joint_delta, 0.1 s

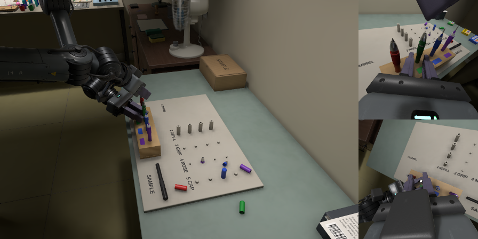R joints -46 0 -31 118 2 -38 -19, 211 36 961, 46 48 -75, 57 -81 -16, 25. L joints -22 27 -63 83 33 19 -165, 201 43 859, 76 -55 -34, -58 -81 0, 25. Torso joints 639. Base. Camera 176 -724 1409, 17 78 -60, 98 -20 0

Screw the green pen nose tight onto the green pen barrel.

R544531440506590425514500 L501499500499499500500500 B500500500
